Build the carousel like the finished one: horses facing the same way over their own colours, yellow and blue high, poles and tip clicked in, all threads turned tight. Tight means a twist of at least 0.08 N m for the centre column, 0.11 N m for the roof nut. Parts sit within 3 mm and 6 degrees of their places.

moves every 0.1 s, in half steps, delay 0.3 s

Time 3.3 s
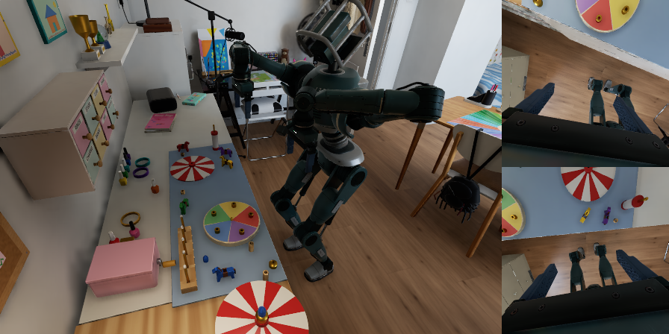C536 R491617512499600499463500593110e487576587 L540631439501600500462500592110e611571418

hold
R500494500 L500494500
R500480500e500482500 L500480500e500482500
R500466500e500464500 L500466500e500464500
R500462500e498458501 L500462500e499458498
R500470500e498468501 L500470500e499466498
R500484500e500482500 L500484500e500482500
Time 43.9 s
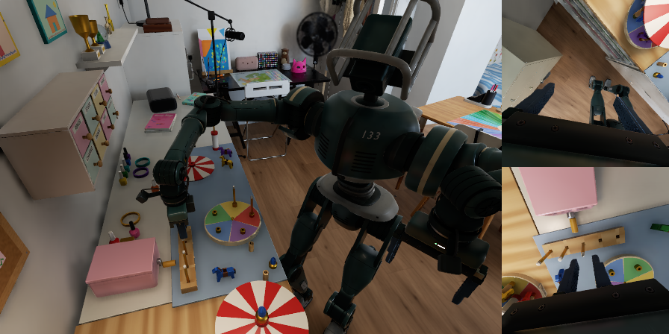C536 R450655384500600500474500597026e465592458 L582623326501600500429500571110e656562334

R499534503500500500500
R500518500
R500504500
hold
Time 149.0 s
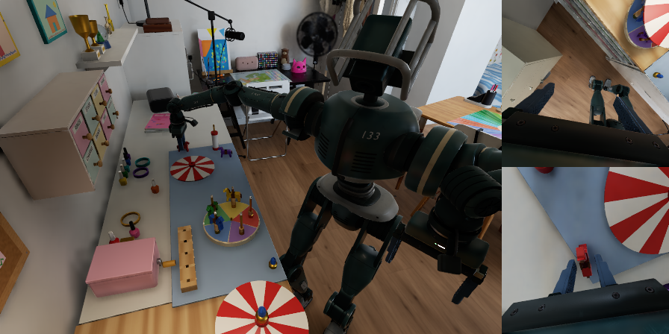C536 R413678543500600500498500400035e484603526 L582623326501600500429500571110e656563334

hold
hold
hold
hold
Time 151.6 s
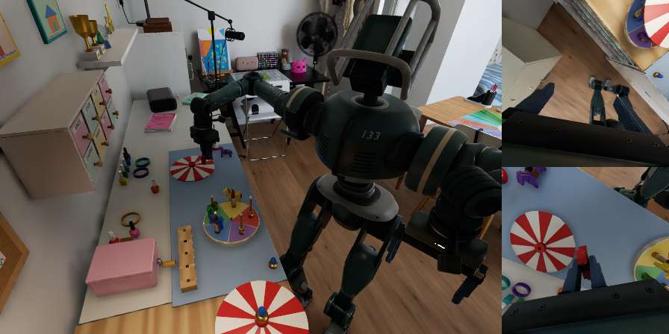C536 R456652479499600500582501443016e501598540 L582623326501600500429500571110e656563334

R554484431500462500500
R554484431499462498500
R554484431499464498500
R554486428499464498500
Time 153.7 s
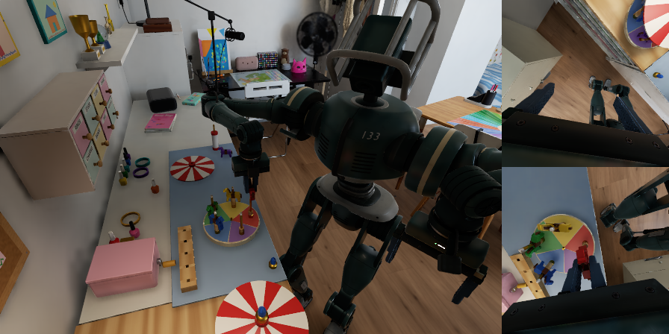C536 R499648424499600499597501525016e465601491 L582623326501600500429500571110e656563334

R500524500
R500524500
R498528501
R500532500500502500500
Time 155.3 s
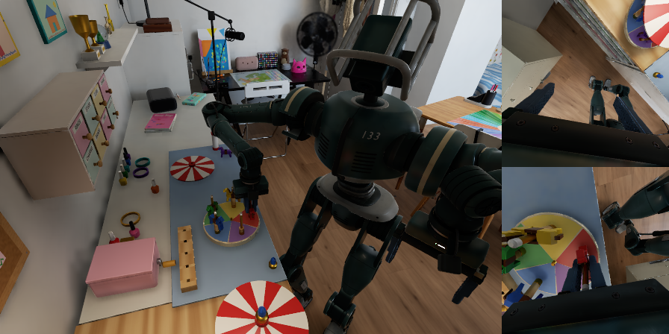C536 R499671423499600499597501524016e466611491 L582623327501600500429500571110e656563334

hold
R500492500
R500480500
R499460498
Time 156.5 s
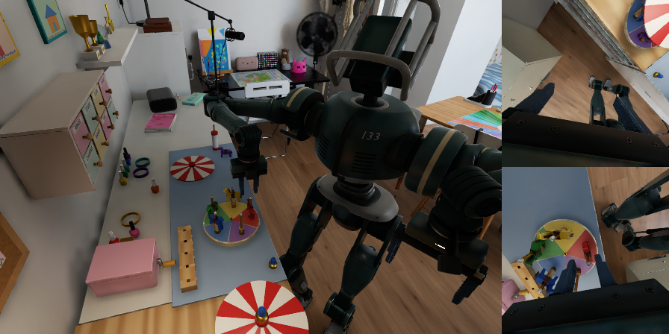C536 R497651428499600499598501520035e466603495 L582623326501600500429500571110e656563334

R453496565503538501500
R454500562502538499500
R455504561500536500500
R455504561501538502500
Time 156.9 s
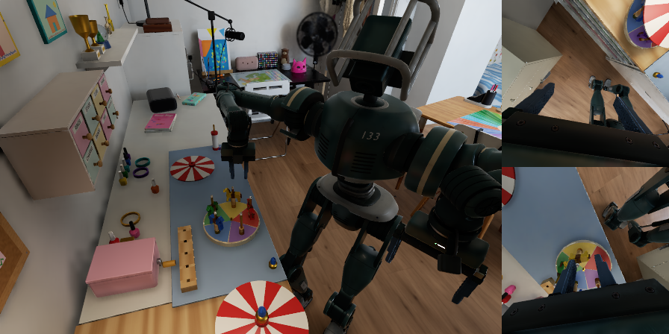C536 R488648444499600499600501496035e476601516 L582623326501600500429500571110e656563334

R458506561501538502500
R461506562500536500500
R465508564500536500500
R470508566502538499500
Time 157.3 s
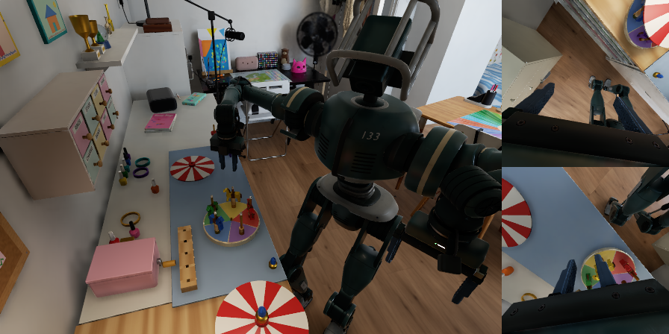C536 R478649457499600500595501468035e488600530 L582623327501600500429500571110e656563334

R476510564503538501500e551498532
R482510565501536502500e555502532
R488510568500536500500
R494512570500538500500
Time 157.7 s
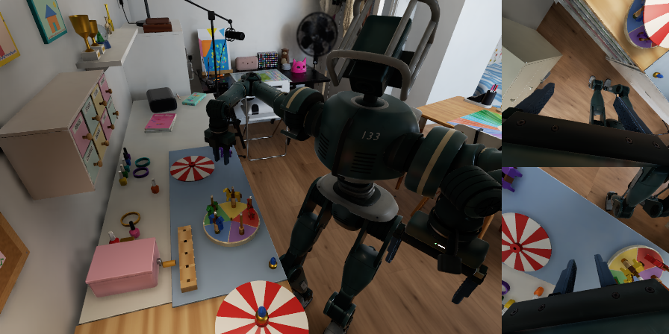C536 R470650471500600500582500443035e500598539 L582623326501600500429500571110e656563334

R498512572501538502500
R501512573500536500500
R505514572500536500500e563502517
R508516573502538499500
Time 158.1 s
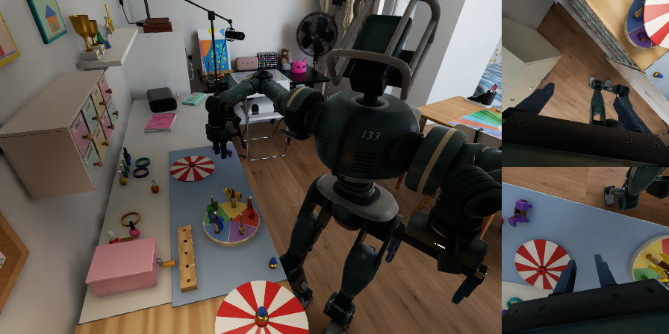C536 R468653486499600500563500422035e512598545 L582623327501600500429500571110e656562334

R508516573502538499500
R507516576500538500500
R505518577501536502500
R501524582501534502500e542506502
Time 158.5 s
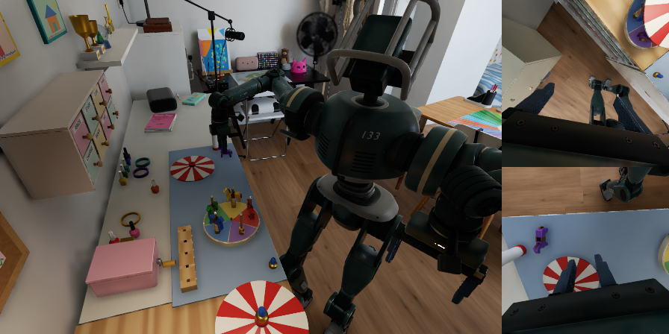C536 R469656502500600500538500408035e526597549 L582623327501600500429500571110e656563334

R496530588500530500500e534510502
R495536579500522500500e519508500
R493540556502512499500e506510501
R493546530
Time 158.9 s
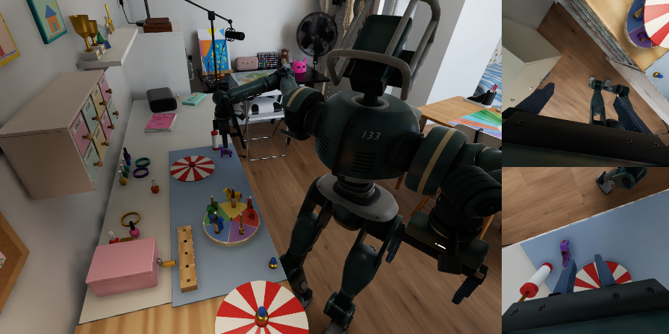C536 R469661519500600500513500401035e537597551 L582623326501600500429500571110e656562334

R497556511
R499554503
R500540500
R500524500
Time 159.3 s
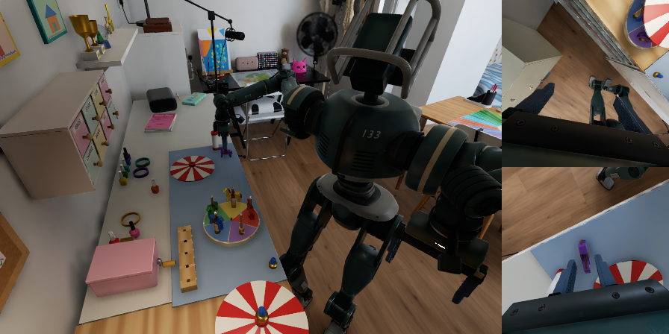C536 R468671530500600500505500400035e539599551 L582623327501600500429500571110e656562334

hold
R500502500
hold
hold
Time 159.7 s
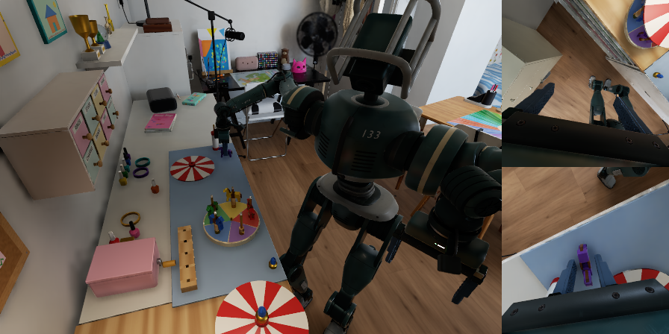C536 R468678530500600500505500400035e537600551 L582623327501600500429500571110e656562334

hold
R502502499
R503506498498502501465
hold
R500502500
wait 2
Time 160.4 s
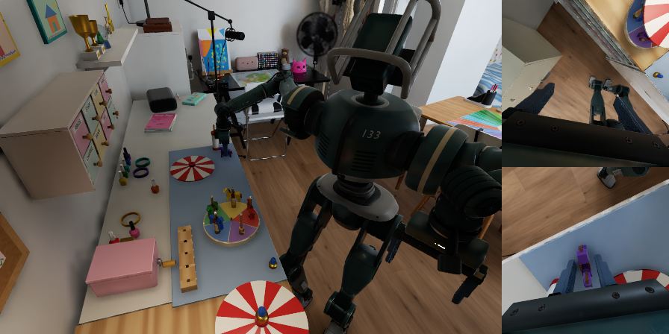C536 R468679530500600500504500400035e537600551 L582623326501600500429500571110e656562334

hold
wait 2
R501490497
R501476490500498500500e506500501
R505466466500492500500e504498502
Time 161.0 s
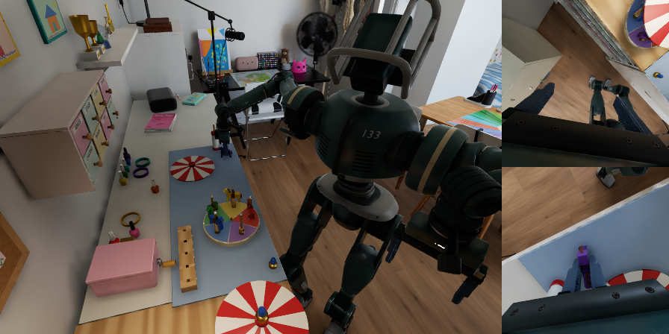C536 R468679530500600499504499400016e537600551 L582623326501600500429500571110e656562334

R508458441500482500500e496492500 Le501500502
R506456423502464499500e480490498
R503458414499446498500
R500464417499436498500
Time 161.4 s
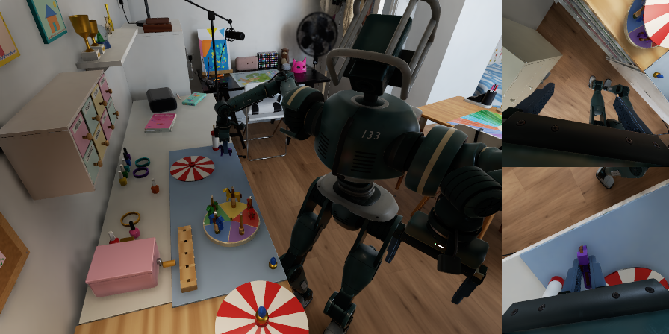C536 R469675527499600499507499400016e538600551 L582623327501600500429500571110e656562334

R500470425500432500500
R499472427499430498500e454502494
R498474428499430498500e450510491
R495474428500430500500
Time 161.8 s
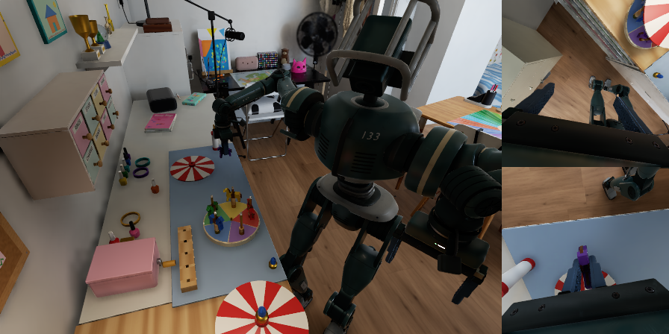C536 R470666509500600500542500409016e532598550 L582623326501600500429500571110e656562334

R496474429500432500500
R498476428499432498500
R500478429499430498500
R500476429499430498500e435512475
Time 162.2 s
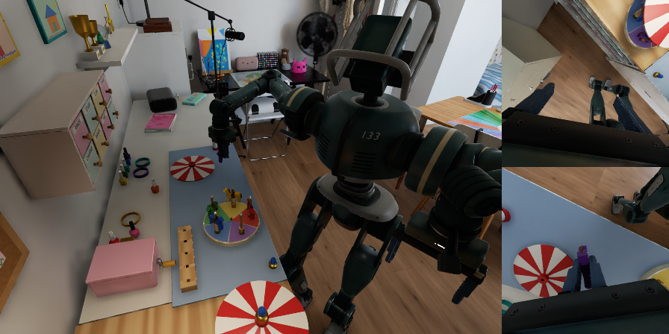C536 R469660493500600501582501443016e521598548 L582623327501600500429500571110e656562334

R503476430499432498500
R505478429498432501500
R509480428500430500500
R512480429500430500500
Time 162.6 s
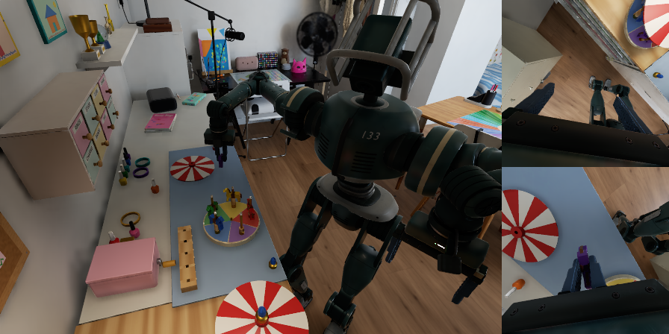C536 R470655480500600501599500486016e507599543 L582623326501600500429500571110e656562334

R514480432499432498500
R519480432499432498500
R520480431499430498500
R522482430500430500500
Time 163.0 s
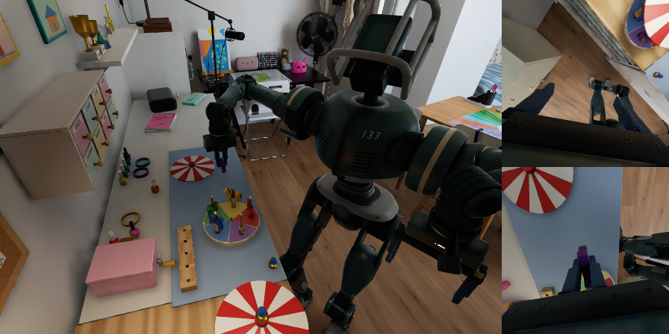C536 R471650464499600501593500538016e492599534 L582623327501600500429500571110e656562334

R525482430500432500500
R528484431497430499500
R528484431497430499500
R528486431500432500500e459492422 Le498500501
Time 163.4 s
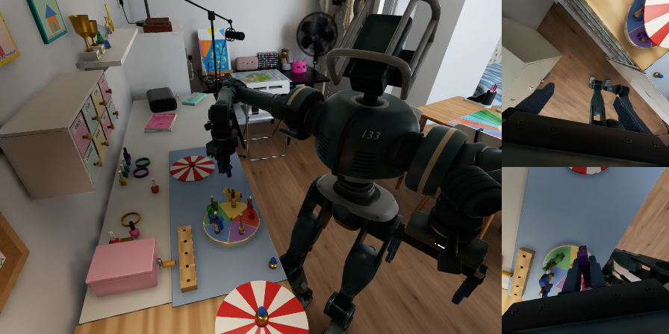C536 R475646449499600501561500579016e480600522 L582623326501600500429500571110e656562334

R527488429500432500500e464486419
R528490424499430498500e468490414
R530492420499432498500
R529498414500442500500
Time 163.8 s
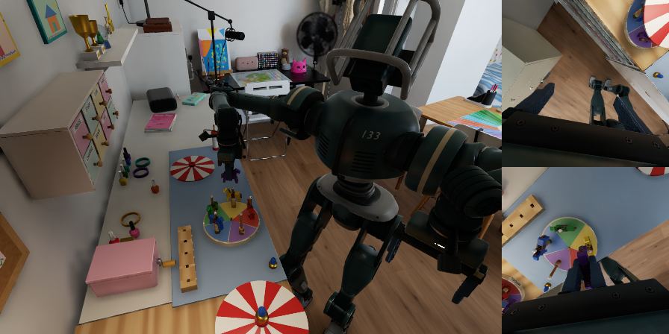C536 R482642432499600500507500600016e470599505 L582623327501600500429500571110e656562334

R524508414498454501500
R517522433497472499500
R511532458499486498500
R504534481
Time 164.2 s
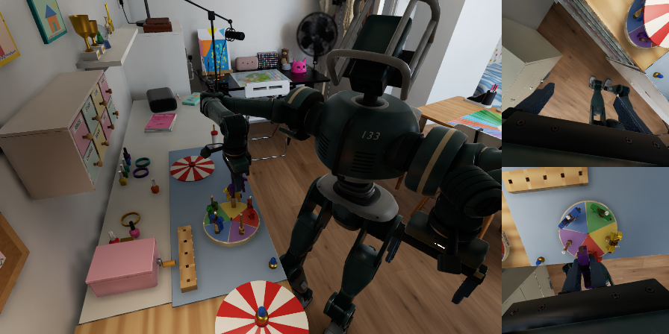C536 R489640415499600500458500591016e464598485 L582623327501600500429500571110e656562334

R500528493
R500516500498500501500
hold
hold
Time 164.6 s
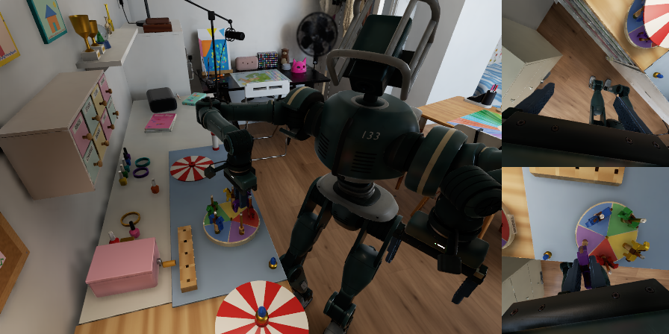C536 R492646404500600499446500584016e463600474 L582623326501600500429500571110e656562334

R500500500
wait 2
R500506500
R500514500
R500522500502502499500
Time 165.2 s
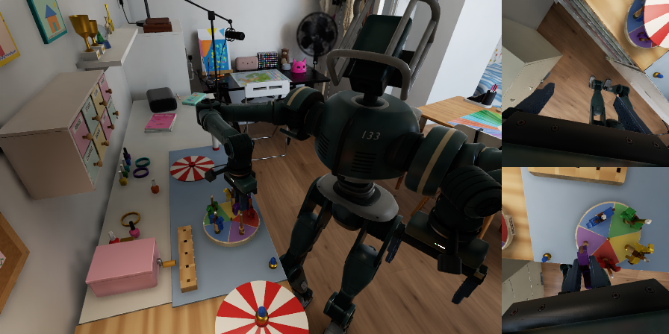C536 R492648404499600499446501584016e463601474 L582623326501600500429500571110e656562334

R500526500
R499526498
R500524500
R500526500
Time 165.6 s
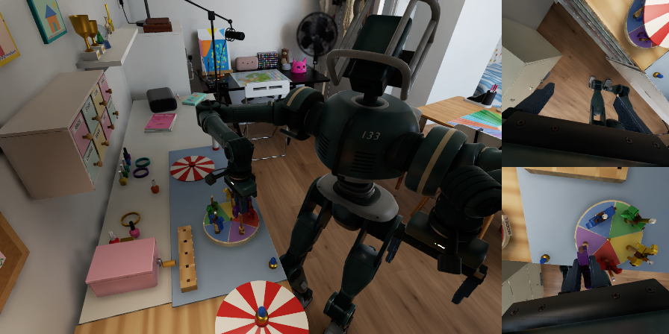C536 R492652404500600499446500584016e463603474 L582623326501600500429500571110e656562334

R500532500
R500542500
R500550500
R500550500
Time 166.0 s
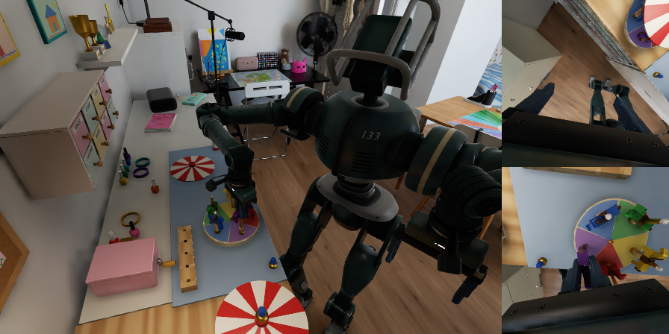C536 R492657404500600499447500584016e463605474 L582623326501600500429500571110e656562334

R500542500
R500528500
R500518500
hold
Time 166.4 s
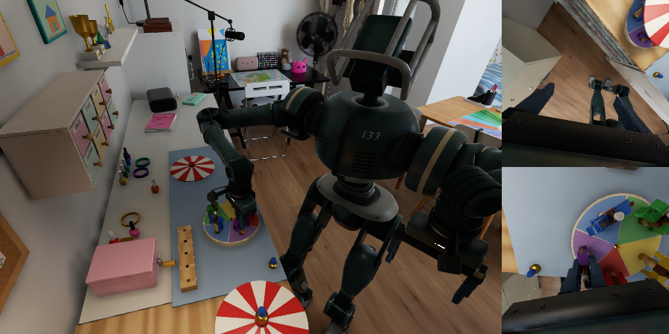C536 R491666404500600500447500585016e463610474 L582623326501600500429500571110e656562334

R500502500
hold
hold
R500502500500500500512
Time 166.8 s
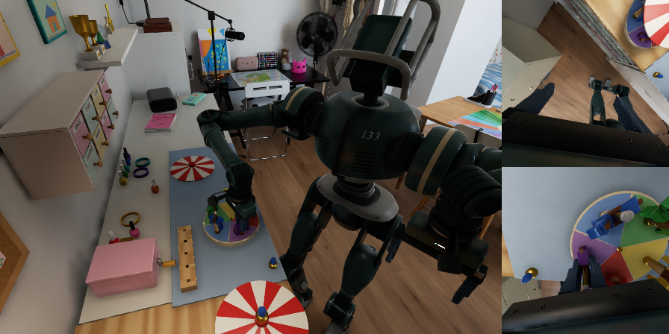C536 R491671404499600499447500585016e463611474 L582623326501600500429500571110e656562334

hold
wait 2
R500492500
R500478500
R500456500e497474499
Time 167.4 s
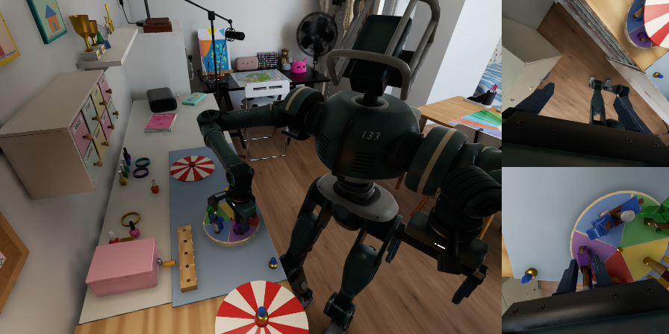C536 R491671404499600499447500585028e463612474 L582623326501600500429500571110e656562334

R499432498
R498422501500500500524
R498426504
R495442522500502500500
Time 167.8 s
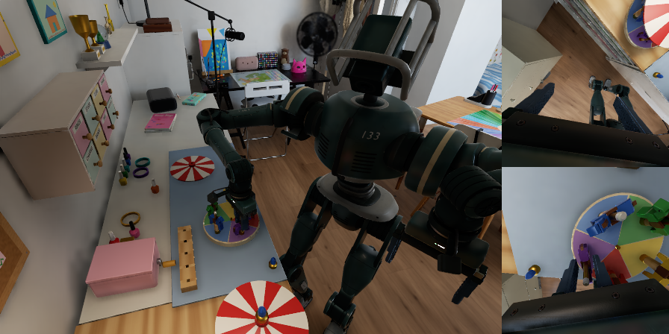C536 R491666404499600499446501584028e463609474 L582623326501600500429500571110e656562334

R487462551
R479476577502506499500
R472482595502512499500
R469484602500518500500
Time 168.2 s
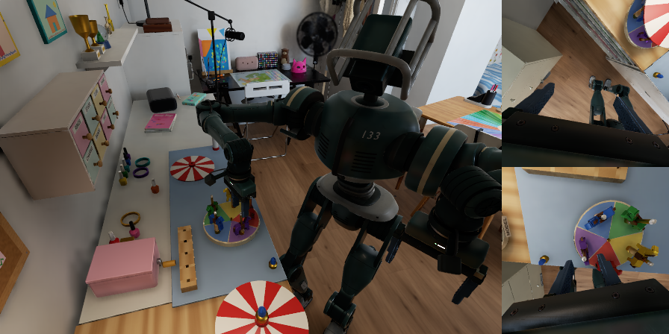C536 R491651406499600499447501585049e463602476 L582623326501600500429500571110e656562334

R469488604500522500500
R467490606502526499500
R466490604502526499500
R466492604503526501500
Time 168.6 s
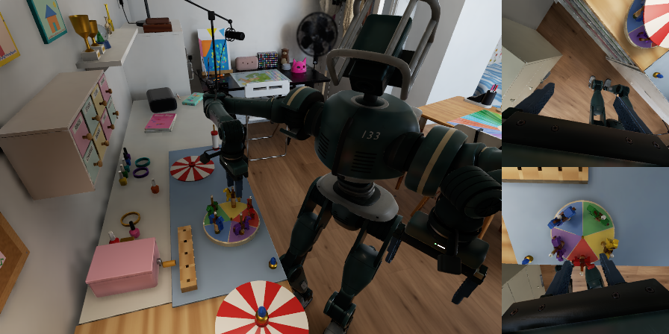C536 R486647422499600499452501588052e467601498 L582623326501600500429500571110e656562334

R467492606503528501500
R467494606500528500500e586498585
R468494607500526500500e590504576
R470496606502526499500e587506561
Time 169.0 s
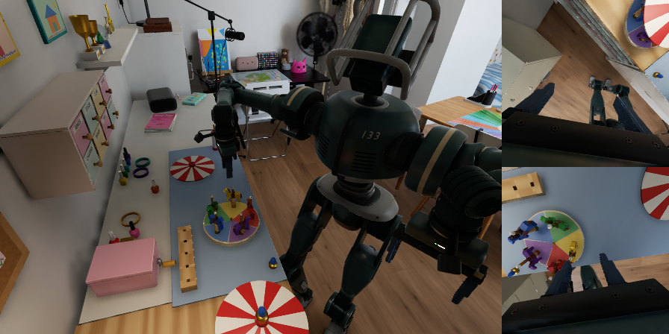C536 R478644448499600499472501596052e481600523 L582623326501600500429500571110e656562334

R472496607503528501500e583504550
R474496606501528502500
R475496607500526500500
R476498609502526499500
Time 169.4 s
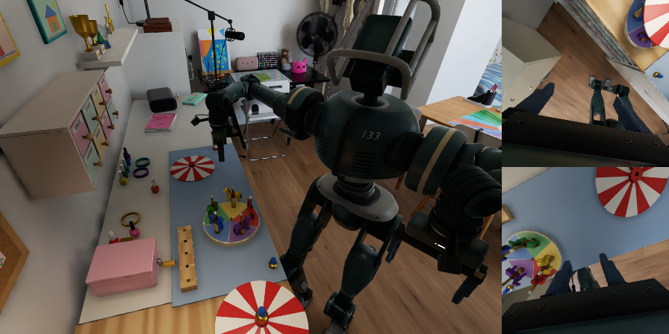C536 R471643468500600499490501599052e500600540 L582623327501600500429500571110e656562334

R478500608503526501500
R481500609501528502500e558488513
R481500609500528500500e549484510
R481500609502526499500
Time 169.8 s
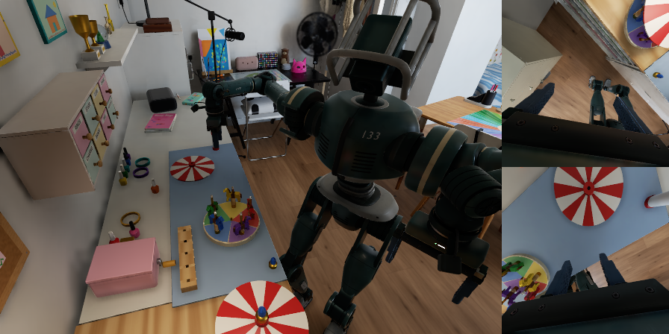C536 R465642491500600499510501599052e517600547 L582623326501600500429500571110e656562334

R480502607503524501500
R480506607501522502500
R478508608500518500500e503502501
R479512598500514500500e493506500
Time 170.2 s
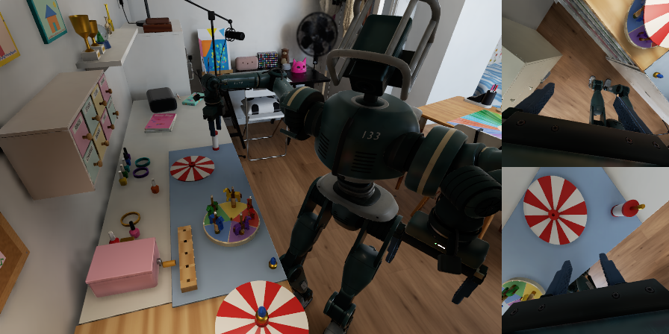C536 R460642518500600500532500595052e528597550 L582623327501600500429500571110e656562334

R480518581e490506499
R484532554503502501500
R493554523
R498568504
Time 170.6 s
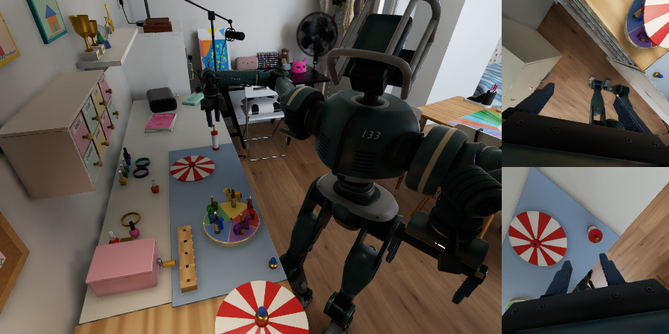C536 R456644541500600499545501589052e530597550 L582623327501600500429500571110e656562334

R500570500
R499560498e499520498
R499544498
R500526500
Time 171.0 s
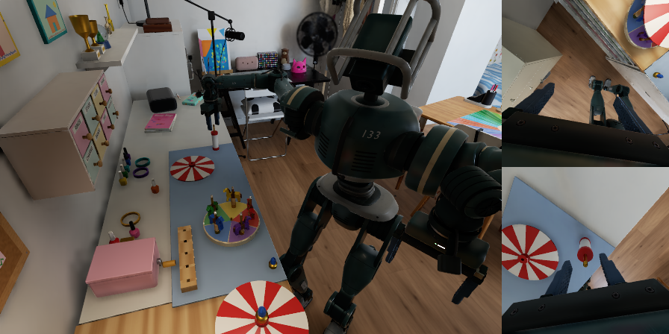C536 R454655548500600500546500589052e529599550 L582623326501600500429500571110e656562334

hold
hold
hold
hold
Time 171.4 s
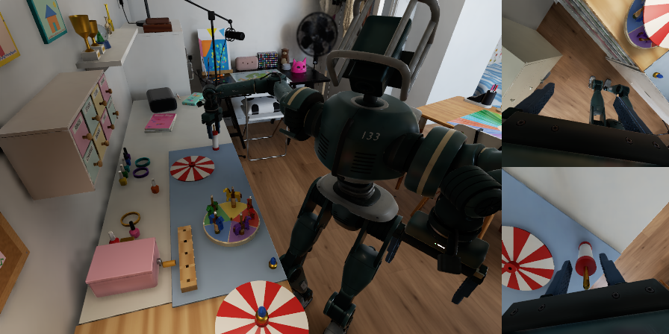C536 R453665548500600500546500589052e528602550 L582623326501600500429500571110e656562334

hold
R500502500
R500504500500502500460
R500504500500502500460
R500502500500500500460
R500500500500500500460
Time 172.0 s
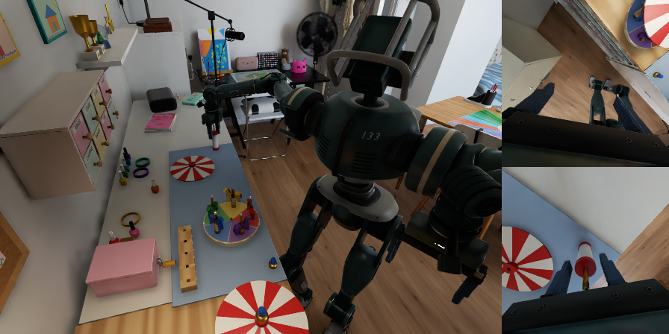C536 R453665548500600500546500589052e528602550 L582623326501600500429500571110e656562334

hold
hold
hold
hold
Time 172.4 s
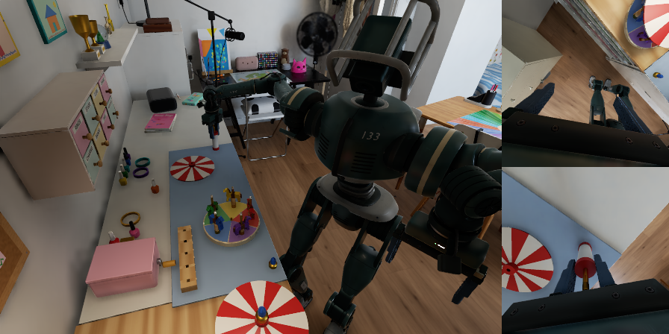C536 R453666548500600500547500588033e528602550 L582623326501600500429500571110e656562334

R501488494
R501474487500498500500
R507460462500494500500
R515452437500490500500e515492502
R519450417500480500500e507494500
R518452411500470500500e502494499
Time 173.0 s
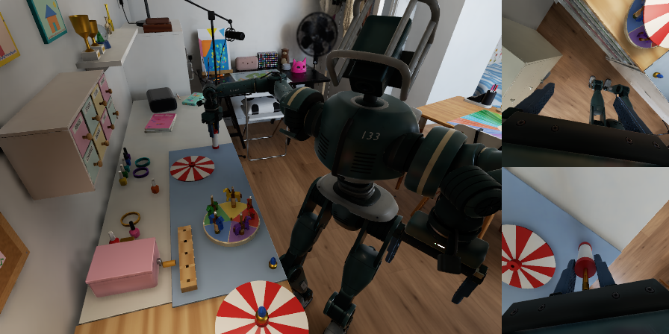C536 R454663547500600500547500589033e529601550 L582623327501600500429500571110e656562334

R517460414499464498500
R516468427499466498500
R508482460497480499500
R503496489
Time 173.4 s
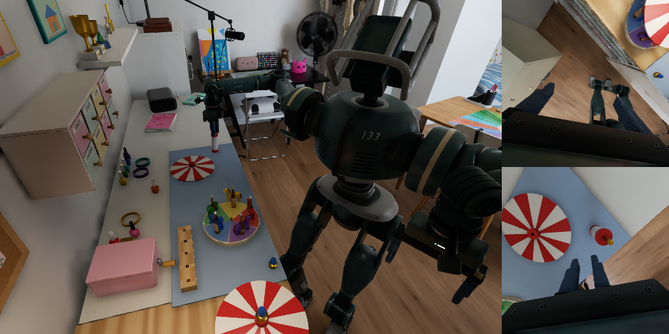C536 R458652529499600501530499595018e531599550 L582623326501600500429500571110e656562334

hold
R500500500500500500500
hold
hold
